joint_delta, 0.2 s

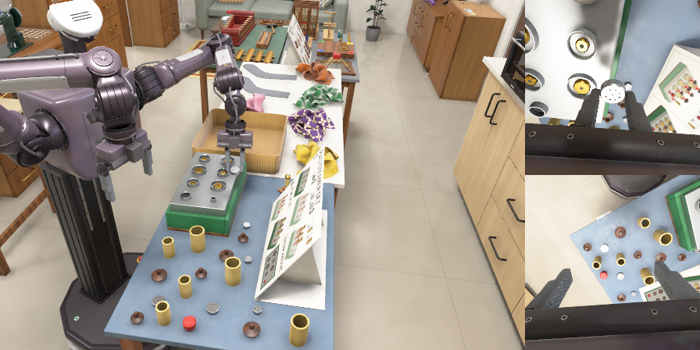R joints -18 147 50 110 -81 54 149, 402 -188 355, 0 0 -100, 0 100 0, 110. L joints 124 67 -115 124 -73 16 85, 424 222 168, 12 -23 -97, 90 44 1, 33. Torso joints 654. Base. Camera 1042 -714 937, -39 71 -58, 87 50 3

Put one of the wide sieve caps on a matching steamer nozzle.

R499499500501501499501500 L505467505550522508554497 B500500500
